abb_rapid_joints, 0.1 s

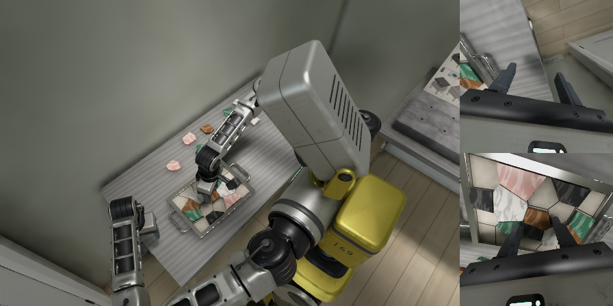R joints 88 0 -103 92 87 -77 -106, 358 78 856, 0 0 -100, -31 95 0, 57. L joints 67 69 -72 107 -99 89 -1, 410 338 882, 0 0 -100, 61 79 0, 71. Torso joints 390. Base. Camera 16 412 1766, 35 -46 -82, -79 -62 0
T_ROB_R: MoveAbsJ [87.8,0.4,-102.6,91.7,87.2,-77.2,-106.3], vmax, fine, tool0;
T_ROB_R: g_MoveTo 56.6;
T_ROB_L: MoveAbsJ [66.5,69.0,-71.7,106.6,-99.0,88.8,-1.2], vmax, fine, tool0;
T_ROB_L: g_MoveTo 71.5;
Set_torso [390.2];
Set_base [0.0,0.0,0.0];

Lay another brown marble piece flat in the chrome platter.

T_ROB_R: MoveAbsJ [89.3,5.5,-103.2,91.4,88.8,-76.6,-96.0], vmax, fine, tool0;
T_ROB_R: g_MoveTo 59.1;
T_ROB_L: MoveAbsJ [66.7,69.0,-71.6,106.7,-98.9,89.0,-1.1], vmax, fine, tool0;
Set_torso [388.8];
